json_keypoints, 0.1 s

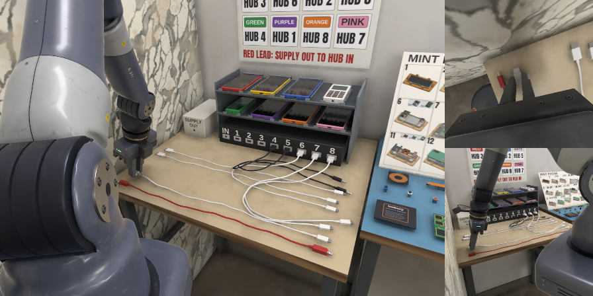R 511 122 26, 14 27 -95, 88 -47 0, 15. Base. Camera -161 -204 471, 87 10 -49, 7 -100 -7
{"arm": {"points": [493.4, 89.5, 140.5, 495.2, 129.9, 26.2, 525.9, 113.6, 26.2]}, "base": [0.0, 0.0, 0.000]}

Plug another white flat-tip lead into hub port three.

{"arm": {"points": [514.6, 76.9, 158.9, 527.9, 112.2, 44.6, 544.1, 100.5, 44.6]}}
